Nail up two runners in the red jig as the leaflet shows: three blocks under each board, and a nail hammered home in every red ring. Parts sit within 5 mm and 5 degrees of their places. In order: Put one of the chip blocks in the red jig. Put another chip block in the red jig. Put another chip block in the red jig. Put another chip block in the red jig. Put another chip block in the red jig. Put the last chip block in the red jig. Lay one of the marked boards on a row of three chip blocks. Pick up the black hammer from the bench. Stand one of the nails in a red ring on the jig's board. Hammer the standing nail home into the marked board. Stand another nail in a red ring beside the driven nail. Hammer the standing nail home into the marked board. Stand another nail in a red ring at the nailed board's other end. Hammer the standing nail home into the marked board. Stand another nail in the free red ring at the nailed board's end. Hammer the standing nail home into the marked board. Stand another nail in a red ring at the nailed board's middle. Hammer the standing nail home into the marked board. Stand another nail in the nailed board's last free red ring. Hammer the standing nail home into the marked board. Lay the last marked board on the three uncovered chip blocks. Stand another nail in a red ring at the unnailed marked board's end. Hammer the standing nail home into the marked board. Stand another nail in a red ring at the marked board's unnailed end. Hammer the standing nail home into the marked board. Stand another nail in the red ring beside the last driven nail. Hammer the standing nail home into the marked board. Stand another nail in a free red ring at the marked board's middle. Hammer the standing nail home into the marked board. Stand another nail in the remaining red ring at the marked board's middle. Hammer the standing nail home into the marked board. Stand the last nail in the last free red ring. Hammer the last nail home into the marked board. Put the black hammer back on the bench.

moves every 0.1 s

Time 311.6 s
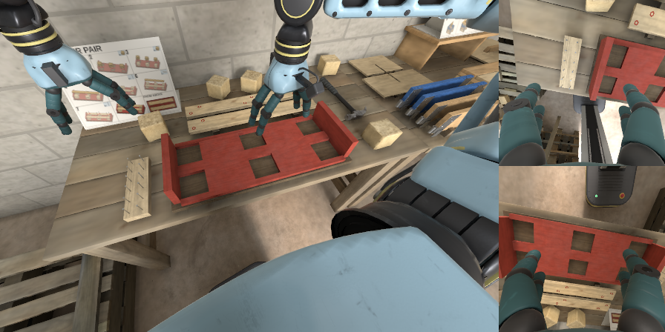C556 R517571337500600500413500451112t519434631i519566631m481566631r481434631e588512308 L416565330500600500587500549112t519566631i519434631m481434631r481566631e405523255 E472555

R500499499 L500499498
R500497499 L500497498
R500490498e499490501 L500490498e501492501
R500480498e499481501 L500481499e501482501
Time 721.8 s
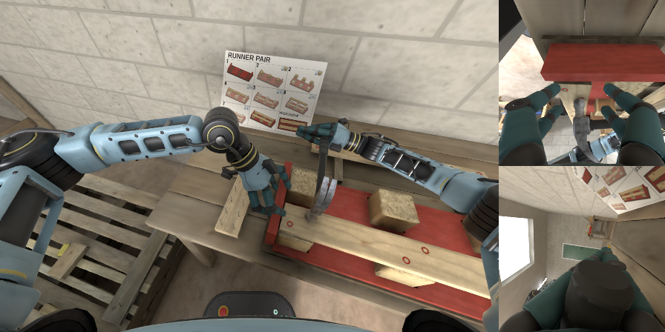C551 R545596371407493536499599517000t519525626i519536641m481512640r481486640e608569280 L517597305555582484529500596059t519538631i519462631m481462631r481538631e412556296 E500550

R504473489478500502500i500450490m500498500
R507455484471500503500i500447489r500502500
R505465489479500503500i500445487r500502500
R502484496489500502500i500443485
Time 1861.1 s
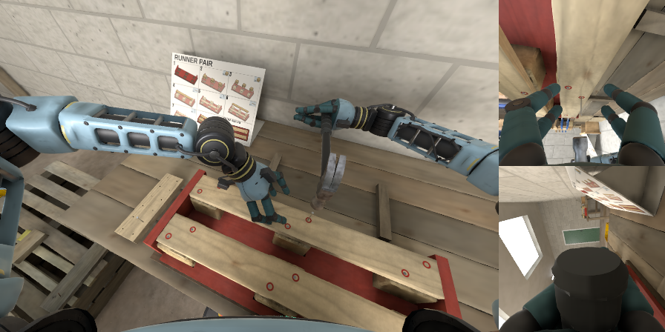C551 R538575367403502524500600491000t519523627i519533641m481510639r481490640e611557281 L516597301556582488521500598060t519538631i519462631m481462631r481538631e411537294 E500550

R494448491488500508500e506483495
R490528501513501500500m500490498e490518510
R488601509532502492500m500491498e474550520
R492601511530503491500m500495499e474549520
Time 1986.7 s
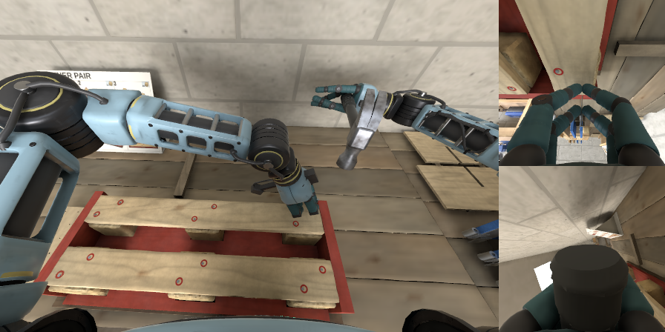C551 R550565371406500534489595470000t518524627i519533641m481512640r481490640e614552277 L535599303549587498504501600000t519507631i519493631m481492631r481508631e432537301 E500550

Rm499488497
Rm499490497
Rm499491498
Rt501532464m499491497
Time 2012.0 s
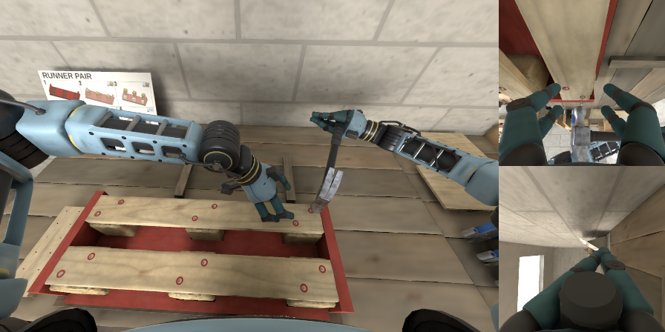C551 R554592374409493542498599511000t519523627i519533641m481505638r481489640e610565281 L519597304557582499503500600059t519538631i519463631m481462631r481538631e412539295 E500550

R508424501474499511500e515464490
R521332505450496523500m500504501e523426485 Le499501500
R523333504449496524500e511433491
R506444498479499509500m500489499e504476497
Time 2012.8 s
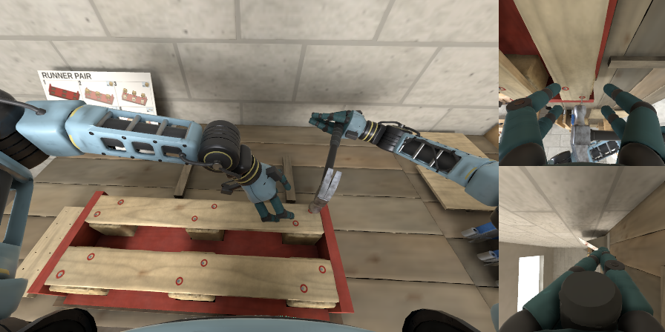C551 R554586375409495542495600502000t519522627i519531641m481512640r481490640e610565281 L519597304557582499503500600059t519538631i519463631m481462631r481538631e413539296 E500550

R508422500475499511500m500498500e515463490
R522330506450497524500e522426485 Le500499500
R523332504448496526500t499533463m500501500e511430492
R507444498479498509500m500492499e503477497 Le501500500
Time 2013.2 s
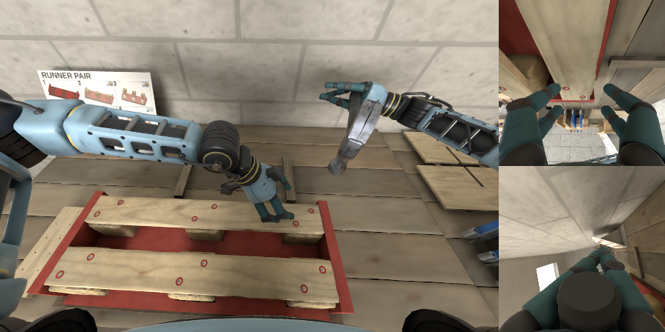C551 R558556376410494542481595474000t519522628i519531641m481519641r481490640e615549277 L519597303557582499503500600059t519538631i519463631m481462631r481538631e413538296 E500550

R488576493519502489500m500493499e495531506
R475670491548505475500m500493499e482573516
R475668489550505475500m500495499e472577518
R491554493516503491500m500497499e493525505
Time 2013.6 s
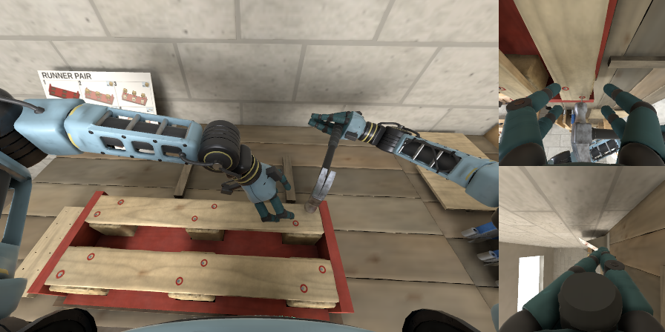C551 R554586374409495542495600502000t518522628i519531641m481514640r481490640e610565280 L519597304557582499503500600059t519538631i519463631m481462631r481538631e413538296 E500550

R509421500475499511500t500533463e515463491
R523329506449496524500m500499500e522426485 Le500505501
R523331504448495525500m500498500e511431491
R506443499479498509500t501534462i500462493m500492499e504479497
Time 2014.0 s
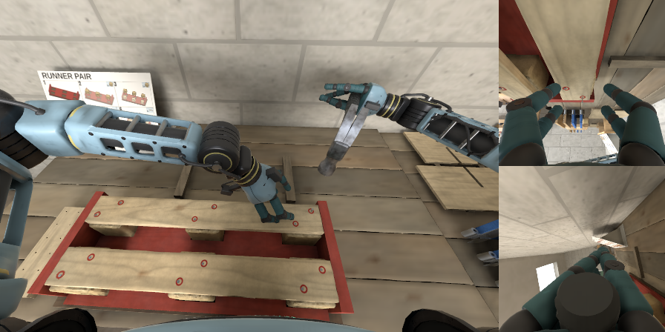C551 R558557376409494542481595473000t518522628i519531641m481518641r481490640e615549277 L519597303557582499503500600059t519538631i519463631m481462631r481538631e413539296 E500550

R487575493519502489500i500459492m500493499e495530507
R475669490548505475500i500456491m500493499e483571515
R476667489550505475500i500451490m500496499e473575517
R491553493516503492500i500449488m500498500e493524504
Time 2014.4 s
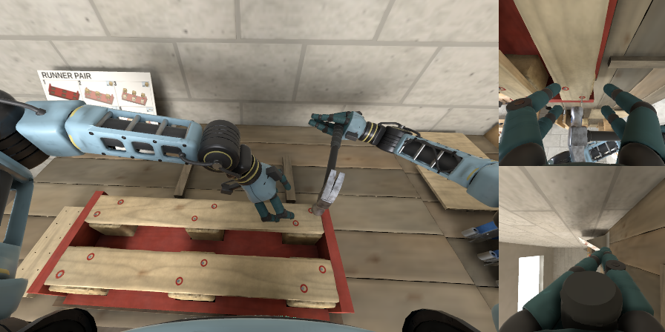C551 R553593373409494542498600510000t519524626i519535641m481512640r481490640e610565280 L519597304557582498503500600059t519538631i519463631m481462631r481538631e412539295 E500550

R508422501476500511500i500446487e515463490
R522331506451497524500i500444485e523427484 Le500500500
R522332505450496525500i500442483m500501500e512433488
R506443498479498509500t500533463i500458492m500493499e504478497
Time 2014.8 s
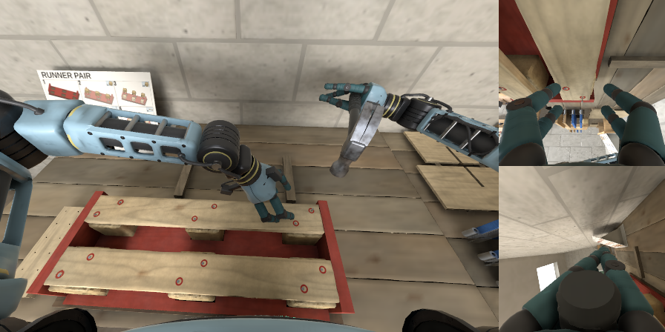C551 R558556375410493542481595474000t519523627i519532641m481518641r481490640e616549276 L519597303557582499503500600059t519538631i519463631m481462631r481538631e413538296 E500550

R488575493519502488500i500456491m500493499e495528506
R475670491548505474500i500453489m500494499e482571516
R475667489550506474500i500449488e473576519
R491553493516503492500i500446487m500499500e493525505
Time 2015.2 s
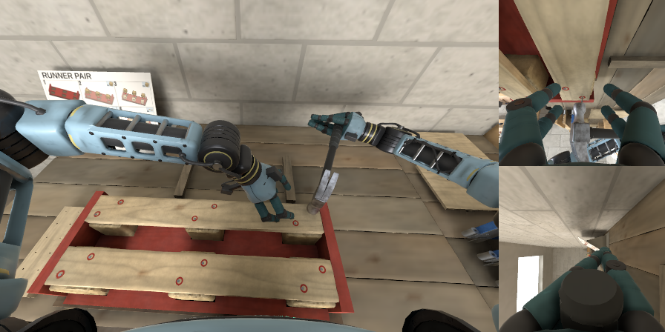C551 R553594373410495542499599510000t519524626i519534641m481514640r481490640e610565280 L519597304557582498503500600059t519538631i519463631m481462631r481538631e412538295 E500550

R508421500475499511500i500444485m500496499e515465490
R523330506449496524500i500442483e522427485 Le499501500
R523331504449495525500e511431491
R507442499479498510500i500443483m500492499e504478497
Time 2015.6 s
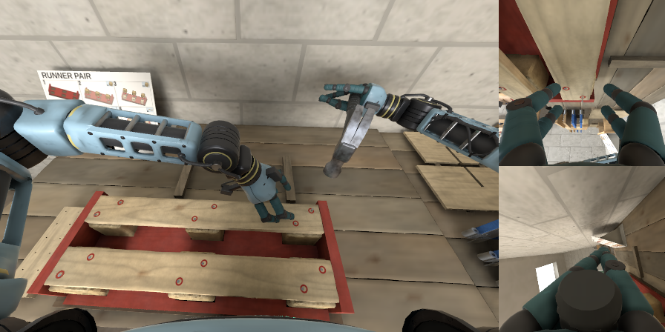C551 R557564375409494542485597481000t519523627i519532641m481519641r481490640e616549276 L519597303557582499503500600059t519538631i519463631m481462631r481538631e412538295 E500550

R488574493519502489500t499533463i500443482m500495499e495530507
R475669490548505475500i500442482m500495499e482571517
R476667489550506475500e473575519
R491554493516503492500m500499500e493524504
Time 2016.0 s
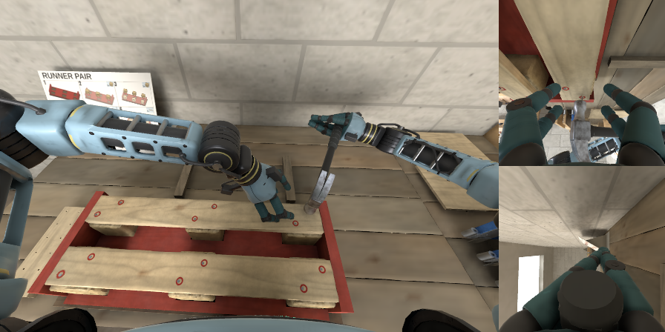C551 R553594373409494542498599510000t518523627i519532641m481512640r481490640e611565280 L519598304557582498503500600059t519538631i519463631m481462631r481538631e412538295 E500550

R506441499481500508500m500498500e513473493
R515422504472499509500e515461494
R512469504482499503500e502482502
R506506505t500533463m500491499e494499509
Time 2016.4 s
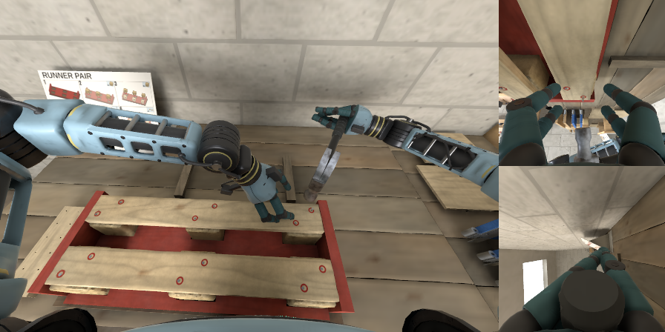C551 R556580374410497543493599493000t518523627i519532641m481515640r481490640e614558278 L519597304557582499503499600059t519538631i519463631m481462631r481538631e413538296 E500550

R501511504496500499500m500495499e495503507
Rm500490498e498499504
Rm500488498
R499496496m500488498
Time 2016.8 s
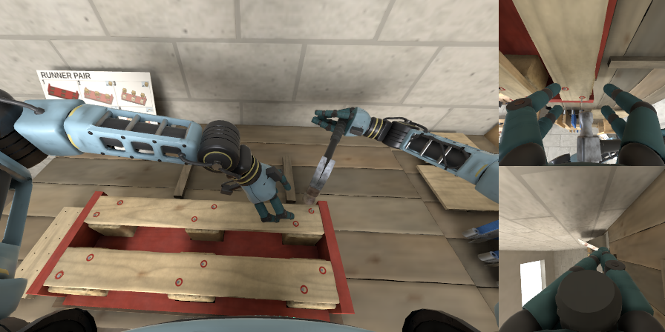C551 R556584375410498543495600493000t518523627i519532641m481517640r481490640e613558278 L519597303557582498503500600059t519538631i519463631m481462631r481538631e413538295 E500550

Rm500487498
hold
R499495499495500502500m500487498
R498482499495500505500
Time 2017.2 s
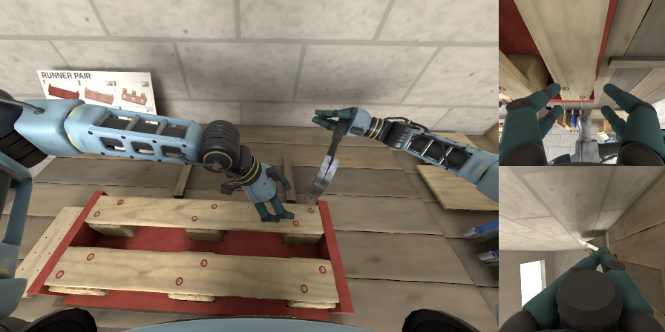C551 R557583375410498543495600493000t518523627i519532641m481516641r481490640e613558279 L519597303557582498503500600059t519538631i519463631m481462631r481538631e413538295 E500550

R500455499491500510500
R509398504473498519500e505465496 Le500500500
R514375505462497522500m500485497e504455497
R503457500484499508500t501533463m500483497e500484501 Le501499500
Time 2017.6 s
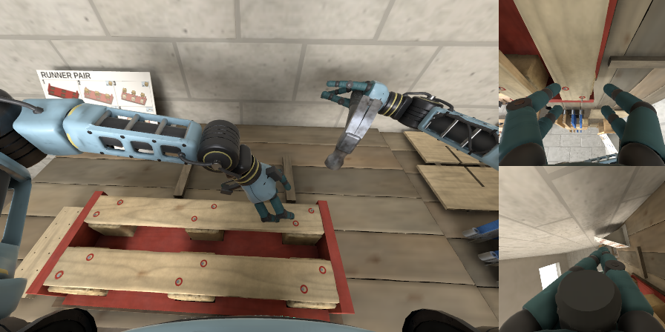C551 R559556376410491542479594475000t518523627i519532641m481516641r481490640e615549276 L519597303557582498503500600059t519538631i519463631m481462631r481538631e412538295 E500550

R486578492518502489500m500484497e493530508
R474670489547505475500m500488497e478573518 Le501504500
R476669489549505474500m500498499e468579522
R492556494515503491500t500533463m500502500e491527507
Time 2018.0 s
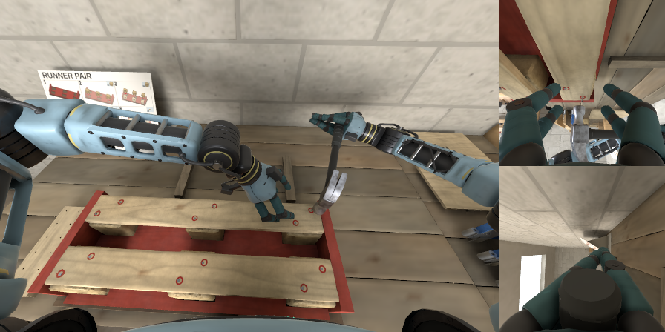C551 R555586375409492542493600504000t519522627i519532641m481505639r481489640e609566282 L519597304557582499503500600059t519538631i519463631m481462631r481538631e413538296 E500550

R508424501474499511500m500502500e517464489
R522332506450497523500m500504501e527425482 Le500500500
R523333505449497525500m500502500e515430489
R507444499479499509500i500455489m500495499e504476496 Le501499500
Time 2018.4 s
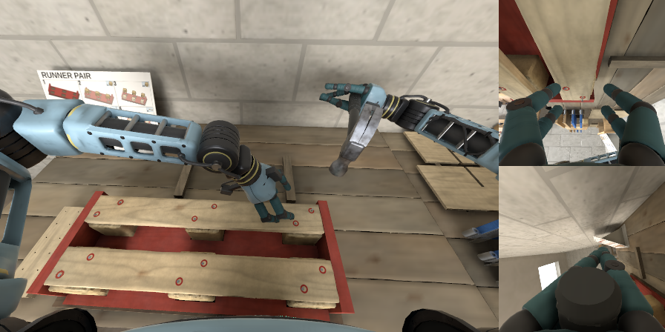C551 R559557376410491542479594475000t519522627i519531641m481515641r481489640e615550277 L519597303557582499503500600059t519538631i519463631m481462631r481538631e413538296 E500550

R488576493519502489500i500452488m500495499e494530506
R474670490548505474500i500449487m500496499e479573519
R475667489550506474500t499532463i500446485m500498500e469578520 Le499503500
R491554493516503491500i500443484m500499500e491526506
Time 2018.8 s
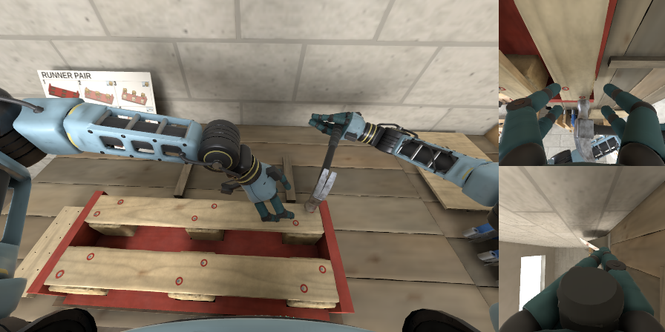C551 R553594374410492542497599511000t519524627i519533641m481512640r481490640e609566281 L519597304557582498503500600059t519538631i519463631m481462631r481538631e413538295 E500550

R509422500476499511500i500442483e517465488
R523331506449496524500i500442482e526425483 Le500501500
R524332505448495525500i500441482e514430489
R507443499479498510500i500458491m500492499e503476497 Le501498500
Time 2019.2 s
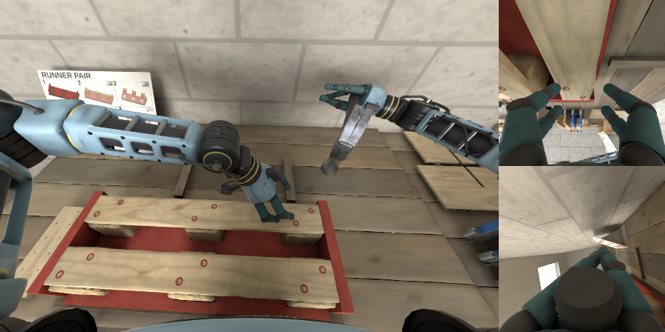C551 R559557376410492542479594474000t518523627i519532641m481518641r481490640e615550277 L519597303557582499503500600059t519538631i519463631m481462631r481538631e413538296 E500550

R487575493519502489500i500455490m500493499e494530506
R474669490548505475500i500452489m500493499e479573519
R476667488550506474500i500448488m500496499e468578521
R491553493516503492500i500446486m500499500e490526506 Le500504499
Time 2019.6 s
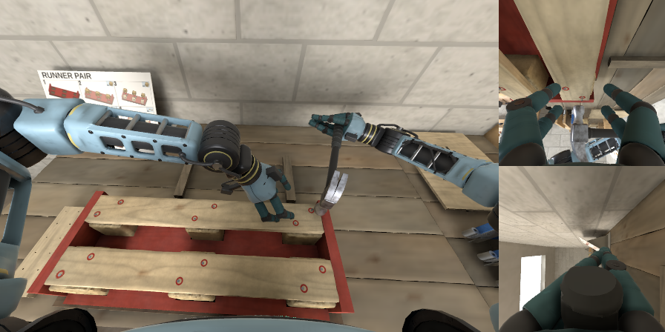C551 R554594374409492542496599510000t518524626i519534641m481512640r481490640e609566281 L519598304557582498503500600059t519538631i519463631m481462631r481538631e413538295 E500550

R508423501476500511500i500443485e517465490
R522331507450497524500i500442483e527427482 Le499505500
R523331506449497525500t500532463i500442483m500499500e516431487
R506443499479500509500m500493499e505476495 Le502500501
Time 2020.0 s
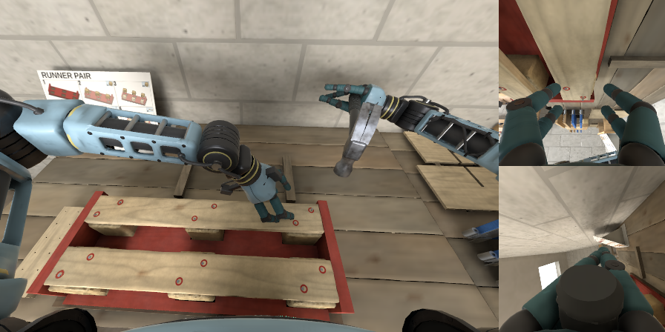C551 R558557376410492542479594474000t518523627i519532641m481519641r481490640e615550277 L519597303557582499503500600059t519538631i519463631m481462631r481538631e413538296 E500550

R488575493519503489500i500442482m500492499e494530508
R475670490548505475500m500493499e478573520
R475669489550506474500m500497499e468579522
R491554493516503491500m500499500e492526505
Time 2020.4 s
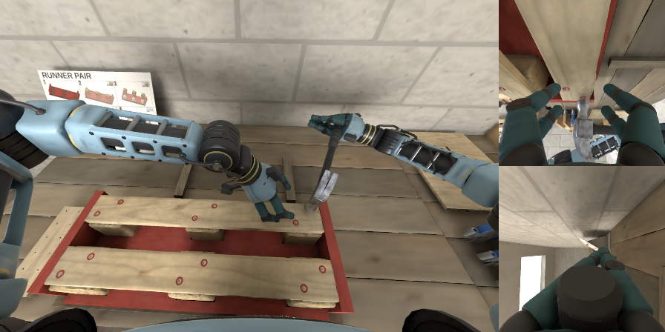C551 R553594374410492542496599511000t518523627i519532641m481514640r481490640e609566281 L519597304557582498503500600059t519538631i519463631m481462631r481538631e412538295 E500550

R509422500475499511500t501533463m500495499e517464490
R523330505450496524500m500498500e526425483 Le500500500
R524331505449495525500m500499500e514431489
R507443499479498509500i500468495m500490499e504477497 Le501499500
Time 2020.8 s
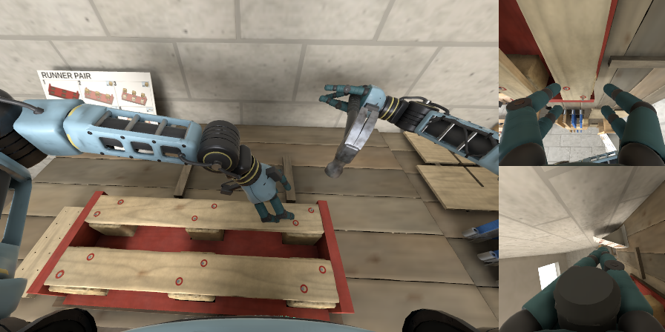C551 R559558376410492542479594474000t519522628i519531641m481518641r481490640e615550277 L519597303557582499503500600059t519538631i519463631m481462631r481538631e413538296 E500550

R487575494519502489500i500465494m500490498e493530508
R474669490548505475500i500461493m500491498e478573520
R475667488550506475500i500455492m500497499e468578521 Le499504500
R491554493516503492500t500530464i500452491m500501500e491526506
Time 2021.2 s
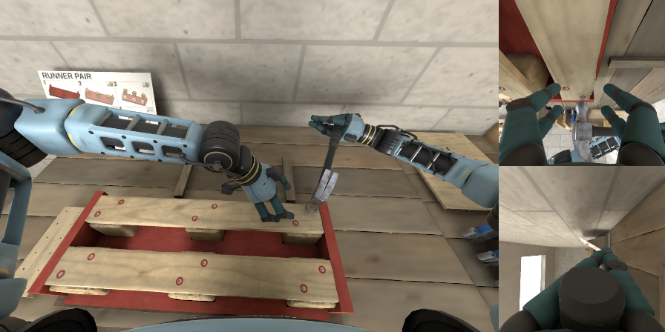C551 R553595373410492542496599511000t519525625i519536641m481510639r481490640e609566281 L519598304557582498503500600059t519538631i519463631m481462631r481538631e413538295 E500550

R508422501476499511500i500449489e517464489
R523330506450496524500i500447488e527425482 Le500502500
R524332505449496525500i500445487e516431486
R507443499479498509500i500467496m500493499e504477496 Le501499500
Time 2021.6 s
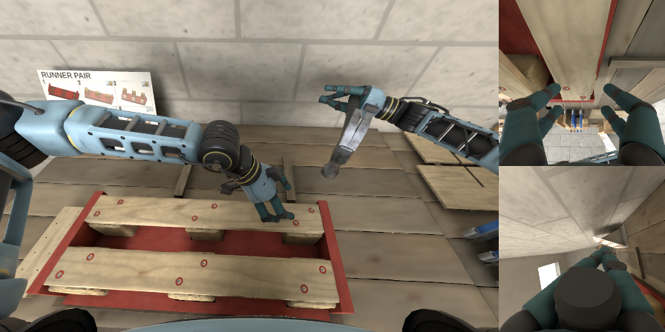C551 R557565375410492543483597482000t519524626i519534641m481518641r481490640e616550276 L519597303557582498503500600059t519538631i519463631m481462631r481538631e412538295 E500550

R487575493519502489500t499531464i500465495m500495499e493531509
R474669490548505475500i500461495m500496500e478573521
R476666489550505475500t499530466i500456493m500496500e468577522
R491553493516503491500t500529466i500453493m500498500e491525507
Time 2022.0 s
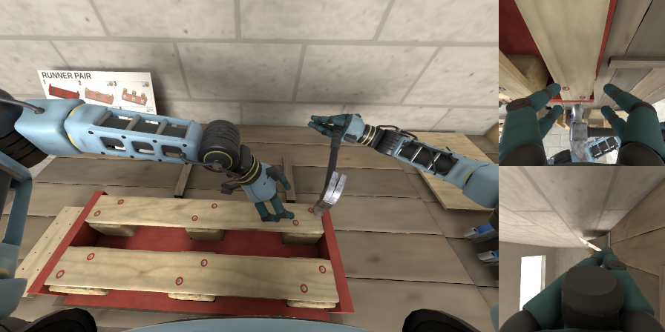C551 R553595373409492542496599510000t518525625i519537641m481513640r481490640e609566280 L519597304557582498503500600059t519538631i519463631m481462631r481538631e412538295 E500550

R506442500481500508500i500451491e514472491
R513423503473500509500t500529466i500448490e519461489
R509471503482501503500i500446488m500501500e505482500
R504507503i500444486m500495499e497499505
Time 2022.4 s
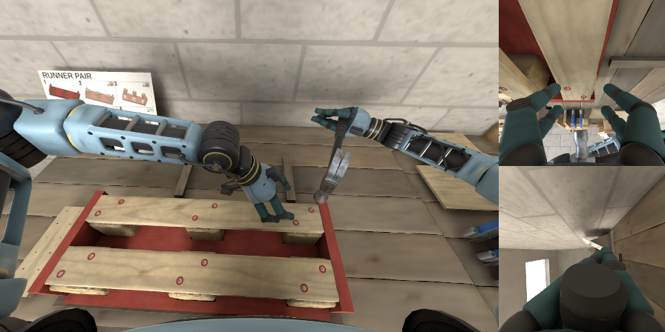C551 R556582374410495543491599493000t518525626i519535641m481516641r481490640e614559279 L519597304557582499503499600059t519538631i519463631m481462631r481538631e413538296 E500550

R501511503i500442485e496503507
Ri500442484m500493499e498501503
Ri500442483m500491499 Le498502500
Rt500531465i500442483m500490498e498499502
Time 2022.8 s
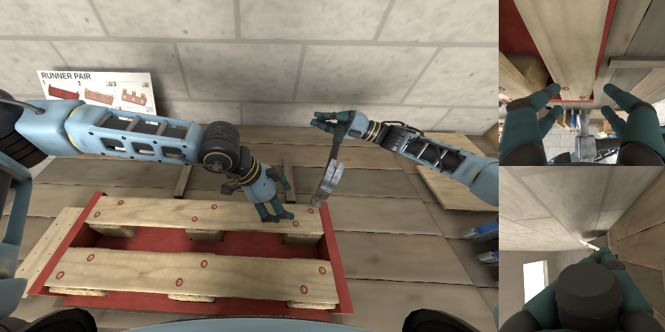C551 R556586375410496543492599493000t518524627i519533641m481519641r481490640e612561279 L519598303557582498503500600059t519538631i519463631m481462631r481538631e413538295 E500550

R499498498i500441482m500488498
Rm500487497
hold
R498494498m500489497
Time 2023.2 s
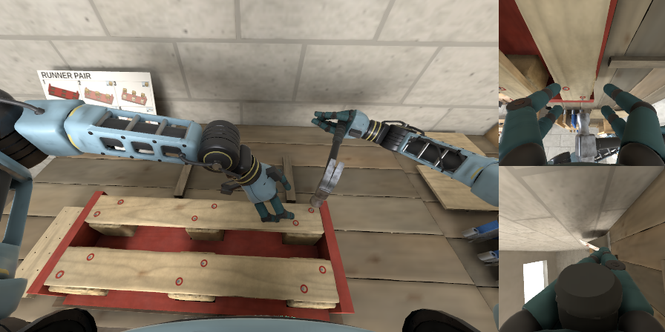C551 R556585375410496543492600494000t518523627i519533641m481512640r481490640e613560279 L519597303557582498503500600059t519538631i519463631m481462631r481538631e413538295 E500550

R496479496496499503500e502492500
R498452496491499507500m500493499e506481497
R506397501472497516500e508459493 Le501499500
R513375504461497520500e506450494
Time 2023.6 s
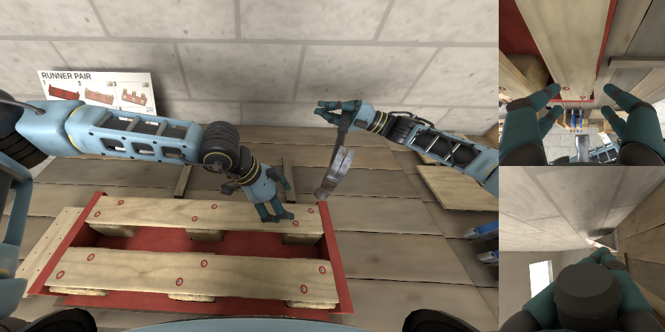C551 R556571375410493543486598487000t518523627i519533641m481513640r481490640e615555277 L519598303557582498503500600059t519538631i519463631m481462631r481538631e413538295 E500550

R503458499484499507500t500532465m500490498e501484499 Le501500500
R487577492519502488500m500487497e493531509
R475669489546505475500m500489497e478573520
R476668489549505475500m500502501e468578521 Le499504500
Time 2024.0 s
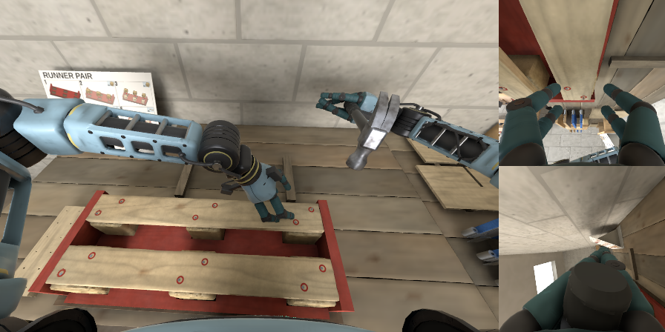C551 R555578375409493542490599494000t518523627i519533641m481503638r481489640e613558279 L519597304557582499503500600059t519538631i519463631m481462631r481538631e413538296 E500550

R491555494515503491500e491525507
R508424501475499511500m500505501e517464489
R522332506449496523500e526425483 Le500501500
R523333504449495525500m500501500e514432489
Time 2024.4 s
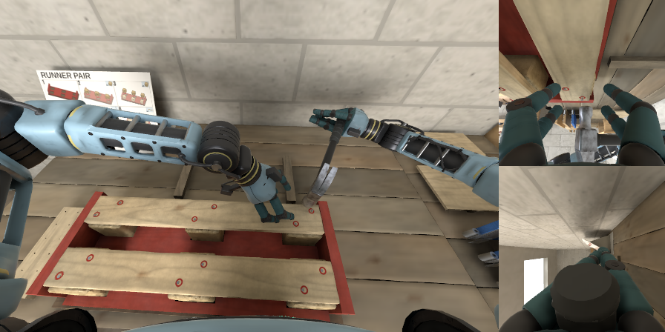C551 R555574374410492543487599491000t518522627i519532641m481520641r481489640e614556277 L519597303557582498503500600059t519538631i519463631m481462631r481538631e413538295 E500550

R507444499479498509500t500533464i500446484m500493499e504477497 Le501499500
R488575494519502489500t500533463i500444483m500493499e493531509
R475669490547505475500i500442482m500495499e479572519
R476666488550505475500e469577520 Le500503500
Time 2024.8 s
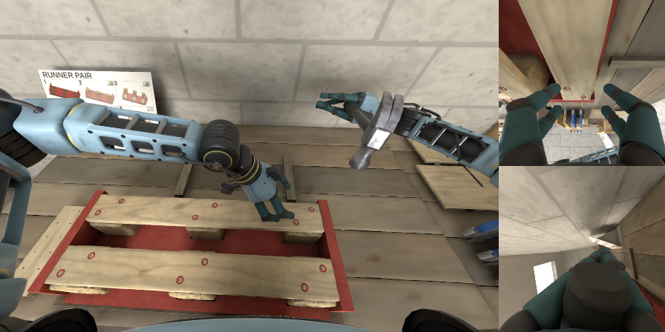C551 R555579375409493541490599493000t518523627i519532641m481512640r481490640e613558279 L519597304557582499503500600059t519538631i519463631m481462631r481538631e413538296 E500550

R491553493516503491500e492525505
R508423501476500511500m500497499e517465489
R522332506450497523500i500442482e526426482 Le500500500
R523333505450496525500e514431488
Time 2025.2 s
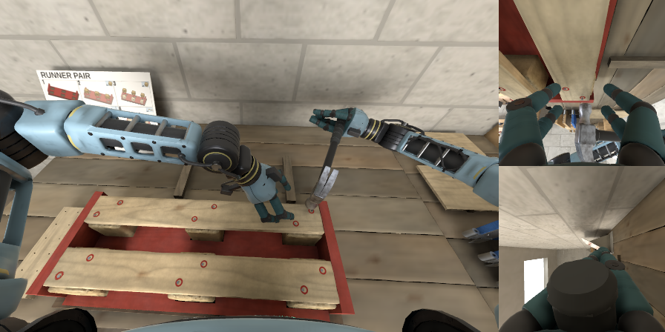C551 R555574374410493542488599490000t518522627i519532641m481519641r481489640e614556277 L519597303557582498503500600059t519538631i519463631m481462631r481538631e413538295 E500550

R507443499480499509500i500464494m500493499e504477497 Le501499500
R488575493519502489500i500462493e494530507
R475668490548505475500i500458492m500498500e479573520
R475666489550505475500i500453491m500496500e469577520
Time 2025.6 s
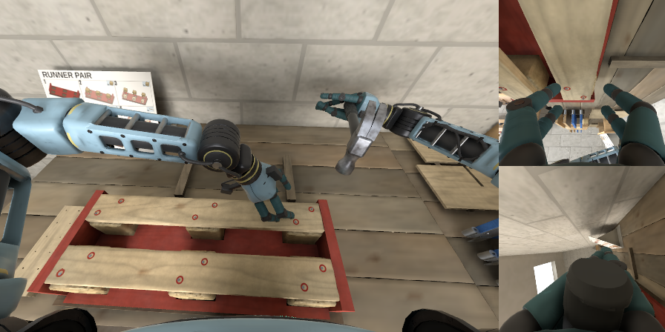C551 R555579374409493542490599493000t518525626i519536641m481513640r481490640e613558279 L519597304557582499503500600059t519538631i519463631m481462631r481538631e413538296 E500550

R491553493516503491500t501531464i500450490m500497500e491525507
R509423500475499511500i500448489m500495499e516464488 Le499503500
R523332506450496524500i500445487m500498500e525426483 Le500504501
R523332505449495525500t500531464i500443485e514432488
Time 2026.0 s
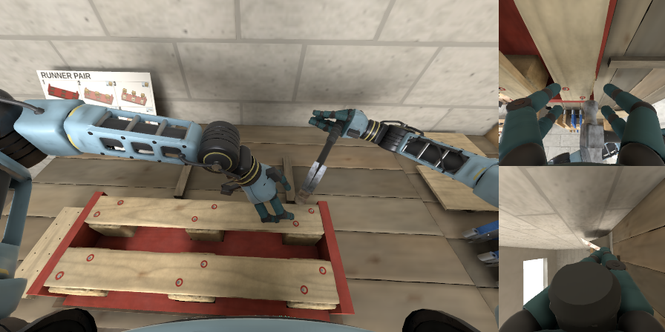C551 R555575374410493543488599491000t519524627i519534641m481522641r481489640e614556277 L519597303557582498503500600059t519538631i519463631m481462631r481538631e413538295 E500550

R507442499479498509500i500442484m500491499e503476497 Le501503501
R487574493519502489500i500442483m500489498e494530507
R475667490548505475500m500491498e479572519
R476666488550505475500i500441482m500496499e469578522
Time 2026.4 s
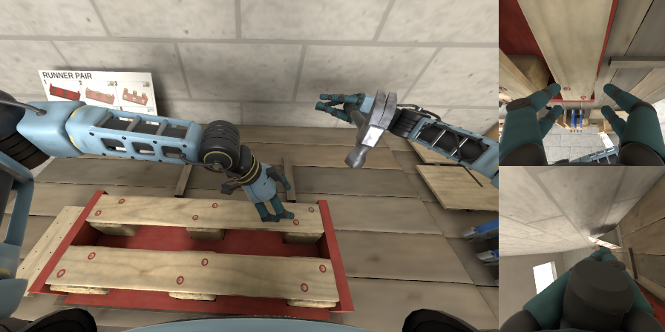C551 R555579374409494542490599493000t519524627i519534641m481509639r481489640e614558279 L519597304557582499503500600059t519538631i519463631m481462631r481538631e413539296 E500550

R492552493516503492500m500501500e491525507
R508423501476500511500i500441482e517465488
R521332507451497523500e526427482 Le500501500
R522333505450497524500e515431488
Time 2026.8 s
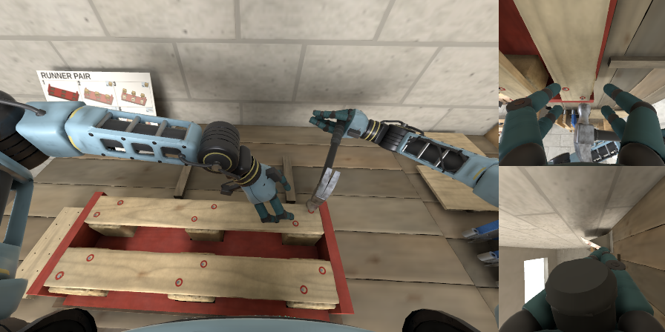C551 R555575374410493542488599490000t519523627i519532641m481519641r481489640e614556277 L519597303557582498503500600059t519538631i519463631m481462631r481538631e412539295 E500550

R507444499485499508500i500469496m500494499e504477496 Le501502501
R489574493525502489500i500466495m500495500e492530509
R476667490552505475500i500463494m500496500e478573519
R475666489551506475500i500457494m500496499e469578519
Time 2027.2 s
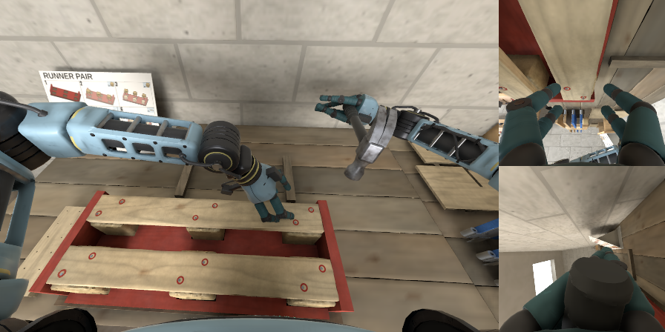C551 R555580374409492541490599498000t519526625i519537641m481513640r481490640e613559279 L519598304557582499503500600059t519538631i519463631m481462631r481538631e413540296 E500550

R491553494516504492500i500454492m500498500e492525504
R508422501475499511500t499530465i500451491m500496499e517463489
R522333505452496523500i500448490m500499500r500505499e527426481 Le499501500
R523333505452495524500i500445488e515431485
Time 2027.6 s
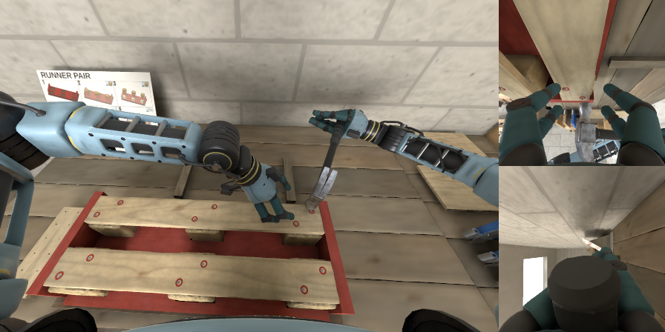C551 R555575374410492542488599493000t518524626i519535641m481520641r481489640e614556277 L519597303557582498503500600059t519538631i519463631m481462631r481538631e412539295 E500550

R507443499481498509500i500456492m500489498e505477495
R488574494520502489500i500454491m500493499e493530507 Le500497500
R475668491548506475500i500451490m500493499e479573517
R475665489550506475500i500448489m500498500e469577520
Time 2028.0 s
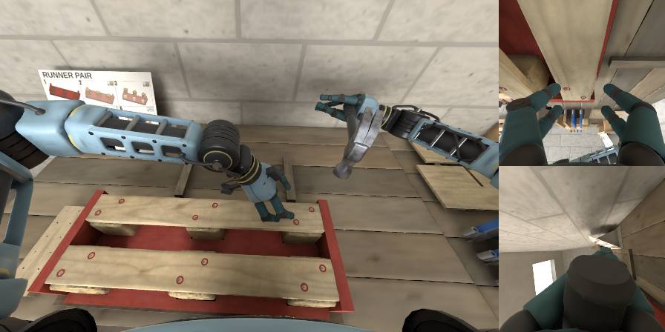C551 R555579374409492541490599497000t518525626i519536641m481512640r481489639e613558279 L519597304557582499503500600059t519538631i519463631m481462631r481538631e413539296 E500550

R491552493516503492500i500445487e492525504
R507441498481499508500i500443486r500501500e515471489
R513424502474499509500i500441484m500501500r500502500e518461490
R511471503483500504500t500531464m500497499r500502500e504482499
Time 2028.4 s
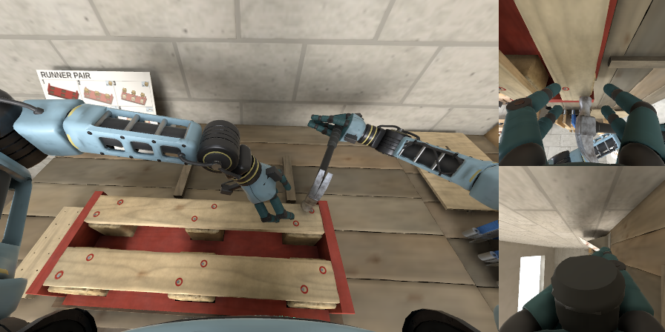C551 R554583373410493543493600501000t518524626i519534641m481518641r481489640e614559278 L519597303557582499503500600059t519538631i519463631m481462631r481538631e413538296 E500550

R505507503491500500500i500442483m500492498r500501500
Ri500441483m500494499
Ri500441482m500495499
R498497498495500500500m500495499
